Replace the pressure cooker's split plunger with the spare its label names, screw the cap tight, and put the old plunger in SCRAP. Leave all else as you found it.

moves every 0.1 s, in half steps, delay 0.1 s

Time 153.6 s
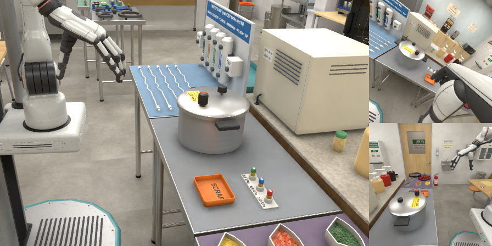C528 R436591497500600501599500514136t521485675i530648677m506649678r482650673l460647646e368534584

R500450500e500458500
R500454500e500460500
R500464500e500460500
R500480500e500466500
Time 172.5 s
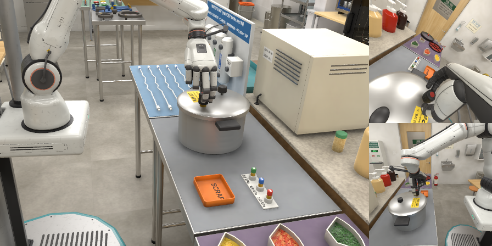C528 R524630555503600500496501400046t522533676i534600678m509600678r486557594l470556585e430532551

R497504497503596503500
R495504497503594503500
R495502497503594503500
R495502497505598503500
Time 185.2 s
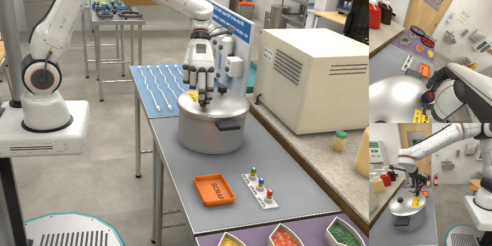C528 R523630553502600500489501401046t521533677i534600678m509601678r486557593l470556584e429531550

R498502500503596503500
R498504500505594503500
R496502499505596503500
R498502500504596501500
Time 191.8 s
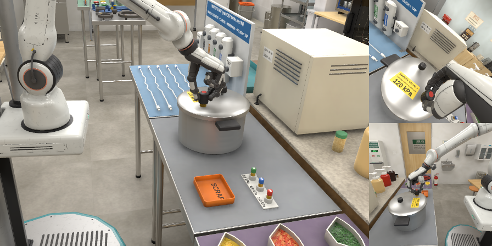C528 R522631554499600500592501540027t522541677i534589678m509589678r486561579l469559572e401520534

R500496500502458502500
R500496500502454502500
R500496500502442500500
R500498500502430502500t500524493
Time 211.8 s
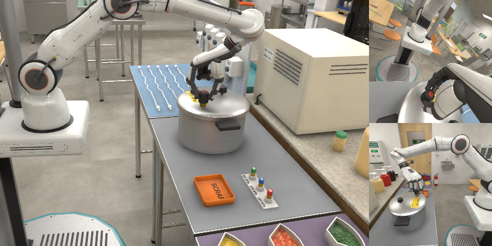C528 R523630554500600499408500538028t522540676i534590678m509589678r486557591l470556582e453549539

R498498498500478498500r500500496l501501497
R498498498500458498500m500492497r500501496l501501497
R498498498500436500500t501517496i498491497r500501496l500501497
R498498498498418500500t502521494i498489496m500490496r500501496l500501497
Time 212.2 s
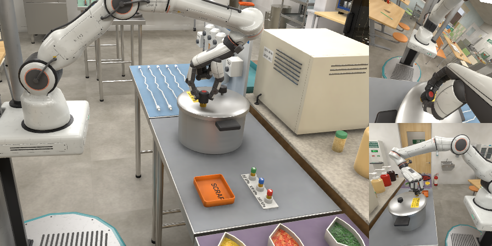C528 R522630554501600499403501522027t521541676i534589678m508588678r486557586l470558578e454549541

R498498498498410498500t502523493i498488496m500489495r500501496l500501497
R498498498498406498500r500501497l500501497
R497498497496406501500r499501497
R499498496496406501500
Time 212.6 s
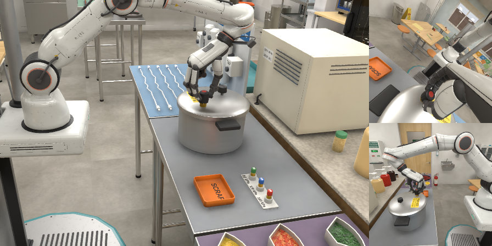C528 R522630554501600501414501450026t521541676i534589678m509588677r486559581l469559573e448545550

R499498496498406498500r499502499l500500499
R497498497498408498500
R499498496498408498500
R500498498498408498500
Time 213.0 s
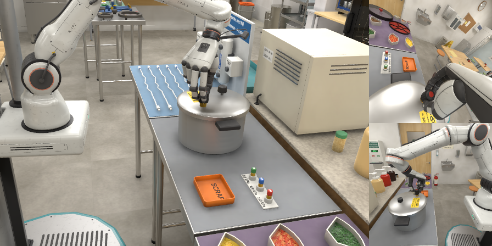C528 R522630554500600501460501408026t521541676i534589678m509588677r485560580l469559572e437536552

R500498498500410498500
R499496496500408498500
R500496498499408496500
R502498498499408496500
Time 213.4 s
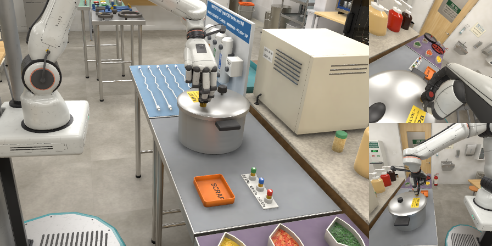C528 R522630554499600501530501405026t521541676i534589677m509588677r485560580l469559572e419526547

R502496498502408498500
R502496498502412498500
R502496498501428496500t504523493m499489496r500501499
R500496498501446496500
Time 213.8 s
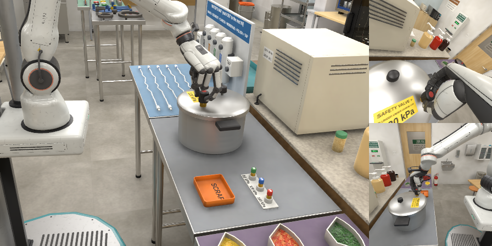C528 R522630554498600500585502447026t521541676i534589677m509588677r485560580l469559572e403521539

R500496498502454498500
R500496498502458500500
R502496498502462498500
R502496498502466498500
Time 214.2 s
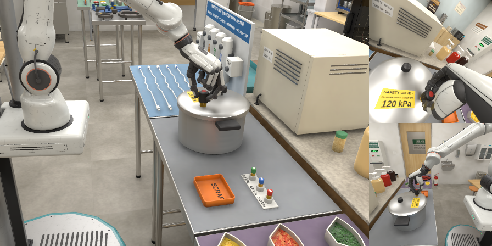C528 R522630554499600500599501487026t522541676i534589678m508587677r486561579l469559572e398520536

R500496498502468500500
R500496498502468500500
R500496500502468500500
R500496500500468500500
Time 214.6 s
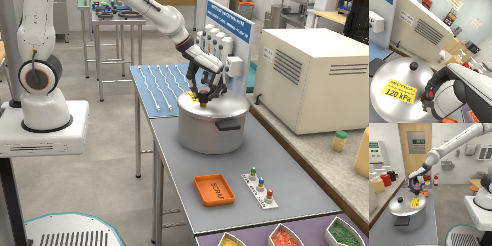C528 R522630554499600500599501512026t523541676i534589678m508587677r486561579l469559572e398520535

R500496498500466500500
R500496498502466500500
R500496498502464500500
R500496500502464500500t500523493m500491496
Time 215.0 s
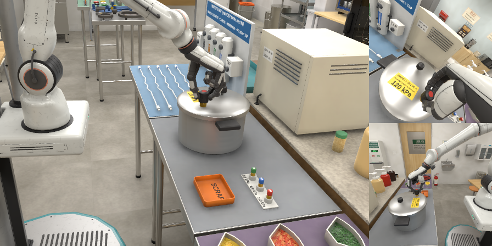C528 R522630554499600500593501537026t523541676i534589678m508587677r486561579l469559572e402520534

R500494500502462500500
R500494500500454500500
R500494500500446500500
R500492500502440500500
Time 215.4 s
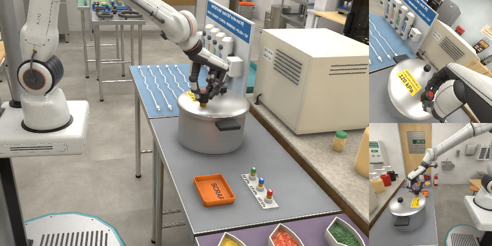C528 R523630554499600499579501561026t522541676i534589678m509587677r486561579l469559572e406521533

R500492500502426502500
R500492500500416502500
R500490500500426502500
R498490498500446502500
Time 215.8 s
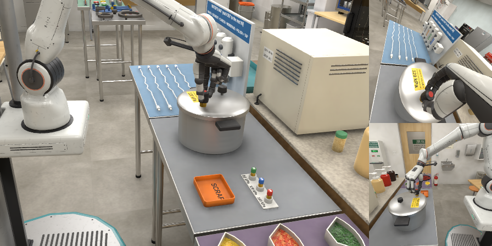C528 R523630554500600499529501596026t522541676i534589678m509587678r486561579l469559572e423527530

R498496498501466504500
R496500499501484504500
R496500499500494502500
hold
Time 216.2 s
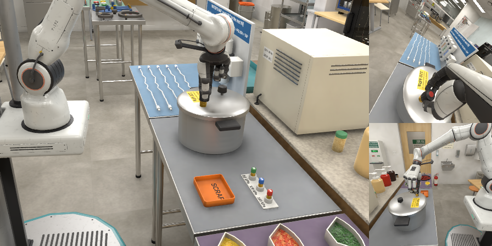C528 R523629554500600500508500600026t521541676i534589678m509588678r486561579l469559572e428529530

hold
R498484498
R498468500
R497456503
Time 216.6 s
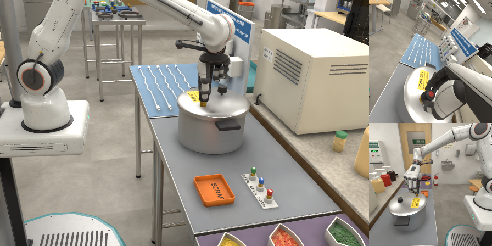C528 R523627554500600500507500600026t521541676i534589678m509588678r486561579l469559572e428529530

R496456509
R495466524
R494480540
R491492565
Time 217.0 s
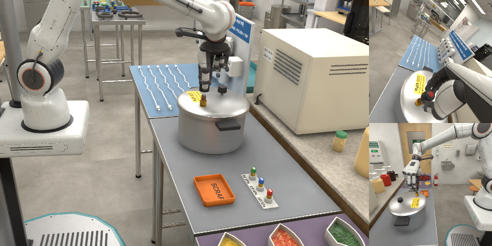C528 R522619558500600500507500600026t521541676i534589678m509588678r486561579l469559572e425528532

R491498582
R491504582t504523494i498487496
R492514567
R492532549
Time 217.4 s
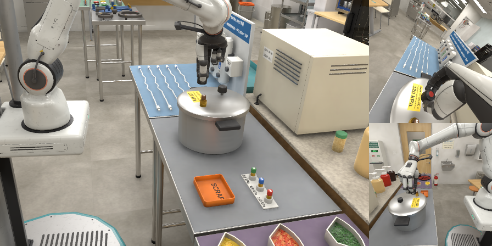C528 R521619574499600499507501600026t521541676i534589678m509588678r486561579l469559572e425527536

R494546532502500500500
R497554515
R498554502
R498542498
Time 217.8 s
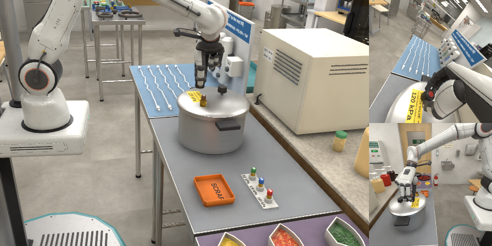C528 R520630581499600499507501600026t522541676i534589678m509588678r486561579l469559572e428529538

R498526498
R497510497
Rt502516496i498490497m500493498
Rt502518495m500492497
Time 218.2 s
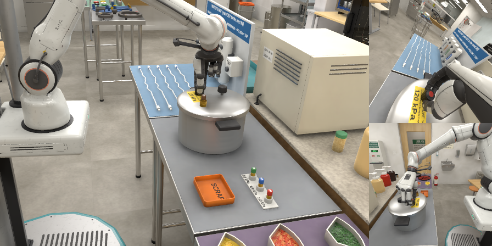C528 R520635581499600500507500600026t521541676i534589678m509588678r486561579l469559572e429529538

Rt503520494i497488496m500491496
Rt503523493i497487496m500490496
hold
Rt502517495i498490497m500492497
Rt501506499i500497499m500497499
Rt500499500i500501500m500501500
Rt500499500i500501500m500501500
Rt500498500i500502500m500502500
Rt500498500i500502500m500502500
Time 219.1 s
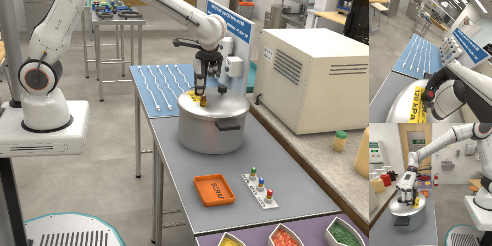C528 R520635581499600500507500600030t521539676i534591678m509589678r486561579l469559572e429529538

Rt500495500i500506500m500508500r500499502l500499502
Rt500489500i500511500m500513500
Rt500491500i500511500m500512500r500497508l501497507
Rr500498506l501499504
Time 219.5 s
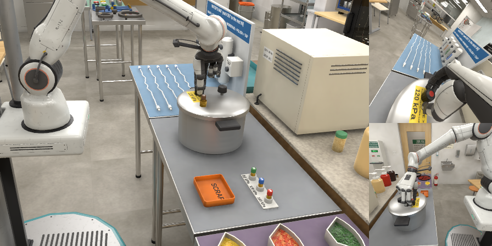C528 R520635581499600500507500600048t521531676i534600678m509600678r486560582l468558574e429530538

Rl501498507
Rr500500503l501499506
Rr500500503
Rr500500503
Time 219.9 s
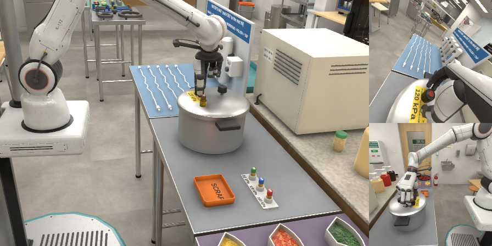C528 R520635581499600500507500600055t521528676i534604678m509604678r486558588l469556582e429530538

Rr500500503l501500501
R498496498r500500503
R498494498
R498478498r500499502
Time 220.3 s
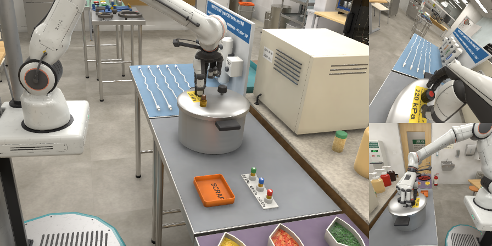C528 R520635580499600500507500600055t521528676i534604678m509604678r486558593l470555584e429529538

R498460498
R498442498
R497438495
R501448484
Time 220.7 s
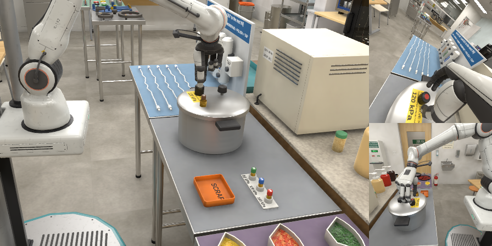C528 R520624580500600500507500600055t521528676i534604678m509604678r486557594l470555584e425527537

R501466467
R504484444
R506494423
R506500411
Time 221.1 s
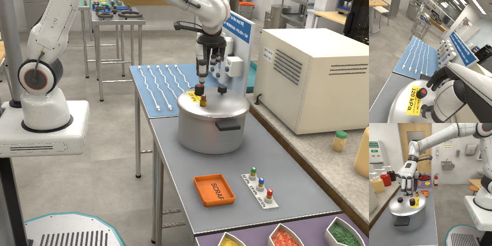C528 R521619571500600500507500600055t521528676i534605678m509605678r486557594l470555584e424527535

R505504409
R504510432
R503514458
R500510482
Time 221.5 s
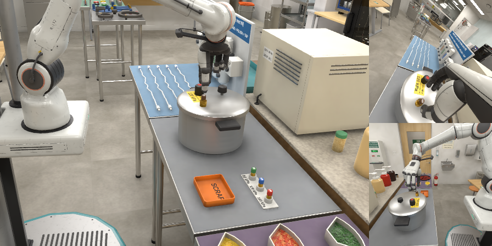C528 R523621554499600501507499600055t521528676i534605678m509605678r486557594l470555584e427528530

hold
hold
hold
R498510500t500504500i500496500m500495500
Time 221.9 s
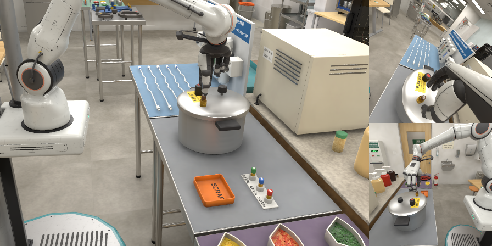C528 R523622553499600500507500600055t521528676i534605678m509605678r486557594l470555584e427529530

R496524499
R496532499i500496500m500495500
R496530499t500503500i500496500m500495500
R496526499i500496500
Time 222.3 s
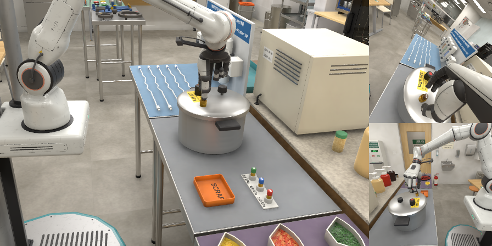C528 R522628553499600500507500600046t521532676i534599678m509598678r486557594l470555584e429529530

R498518498t500503500i500496500m500495500
R498508498t500503500i500496500m500495500
Rt500503500i500496500m500495500
R498498500t500503500i500496500m500495500
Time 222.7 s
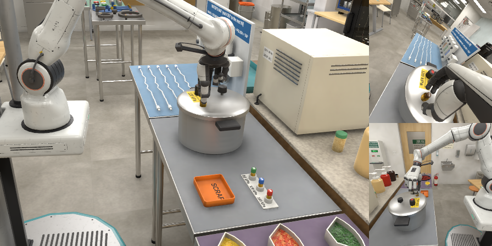C528 R522631553499600500507500600036t521535676i534594678m509592678r486557594l470555584e429530529

Rt500503500i500496500m500495500
Rt500503500i500496500m500495500
Rt500504500i500496500m500495500
Rt500504500i500496500m500495500
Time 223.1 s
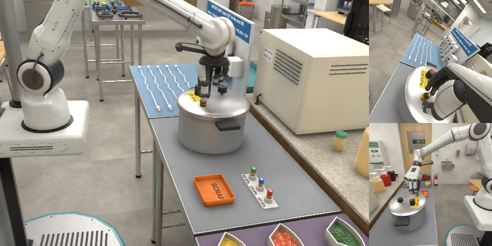C528 R522631554499600500507500600028t522538676i534590678m509586678r486557594l470555584e429530530

Rt500504500i500495500m500495500
Rt500504500i500495500m500495500
Rt500504500i500495500m500495500
Rt500504500i500495500m500495500
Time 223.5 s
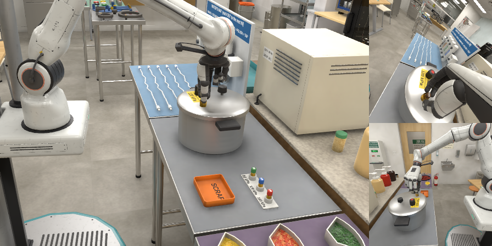C528 R522631554499600500507500600016t522544676i534583678m509579678r486557594l470555584e429530530

Rt499504500i500495500m500500499
Rt499504500i500497500m500501500
Rt500504500i500501500
Rt500504500
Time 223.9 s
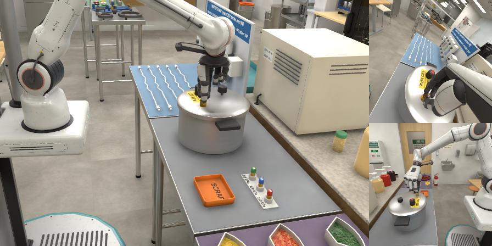C528 R522631554499600500507500600010t521549676i534581678m509579678r486557594l470555584e429530530

Rt500499500i499498499
Rt500503499i499494499m500497499r500500499
Rt501508498i499492498m500495498r500500496l500501497
Rt501512497i499492498m499494497l501500496
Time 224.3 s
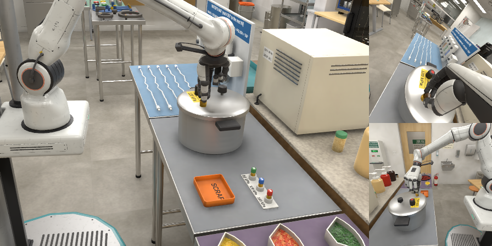C528 R522631554499600500507500600008t521549676i534580678m509578678r486557593l470555584e429530530

Rr500500496l501501496
R498496498t501508498i498494498m500497499r500500496l501501496
R498484498r500500496
R498470498i498493498r500501496l500501497
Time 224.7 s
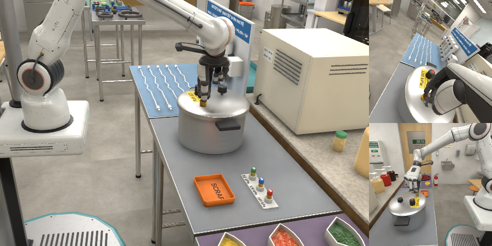C528 R522630554499600500507500600006t521551676i534580679m509576677r486557587l470557578e429530530

R498456498r500501496l500501497
R502450502
R513456505t502509497i498492497r499501496l500501497
R528472508t502511497m500497499l500501497
